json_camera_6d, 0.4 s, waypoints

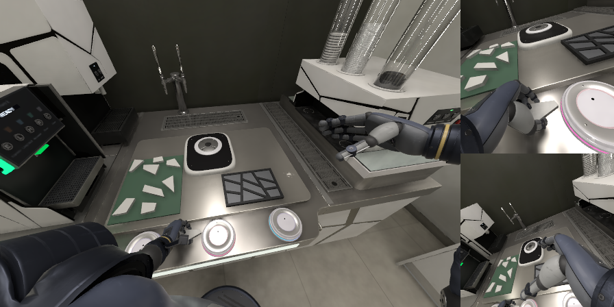R 230 -35 345, -87 26 42, 15 -67 73, 96, tips 15 -12 123, 21 106 124, 4 106 125, -13 107 122, -28 104 102. L -169 333 637, 39 58 71, 28 66 -70, 21, tips 15 -21 124, 15 -70 126, 6 -43 74, -10 -41 66, -21 -39 60. Camera 1596, 0 -72 -69
{"right": {"position": [0.230, -0.035, 0.345], "rotation": [-0.465, -0.697, -0.546, 0.149, -0.670, 0.728], "gripper": 0.096, "thumb": [0.015, -0.012, 0.123], "index": [0.021, 0.106, 0.124], "middle": [0.004, 0.106, 0.125], "ring": [-0.013, 0.107, 0.122], "little": [-0.028, 0.104, 0.102]}, "left": {"position": [-0.169, 0.333, 0.637], "rotation": [0.878, -0.468, -0.098, 0.276, 0.663, -0.696], "gripper": 0.021, "thumb": [0.015, -0.021, 0.124], "index": [0.015, -0.070, 0.126], "middle": [0.006, -0.043, 0.074], "ring": [-0.010, -0.041, 0.066], "little": [-0.021, -0.039, 0.060]}}

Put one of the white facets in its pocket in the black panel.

{"right": {"position": [0.231, -0.035, 0.345], "rotation": [-0.465, -0.696, -0.546, 0.147, -0.670, 0.728], "gripper": 0.096, "thumb": [0.015, -0.012, 0.123], "index": [0.021, 0.106, 0.124], "middle": [0.004, 0.106, 0.125], "ring": [-0.013, 0.107, 0.122], "little": [-0.028, 0.104, 0.102]}, "left": {"position": [-0.169, 0.331, 0.635], "rotation": [0.878, -0.468, -0.098, 0.276, 0.663, -0.696], "gripper": 0.005, "thumb": [0.016, -0.034, 0.122], "index": [0.017, -0.058, 0.123], "middle": [0.007, -0.043, 0.070], "ring": [-0.010, -0.041, 0.062], "little": [-0.021, -0.040, 0.056]}}
